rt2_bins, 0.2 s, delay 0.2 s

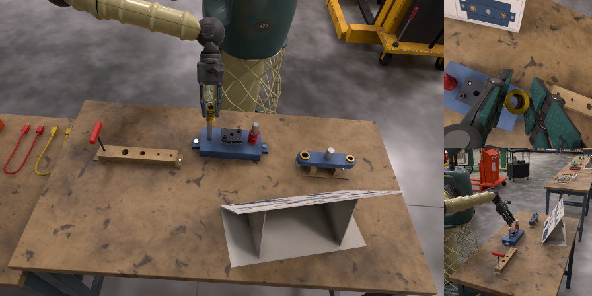R 615 -257 1056, 56 -3 -83, -7 -100 -1, 27. Camera 1292 -349 1744, -60 12 -79, 13 99 6

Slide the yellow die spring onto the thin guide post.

0 128 128 116 128 128 128 255
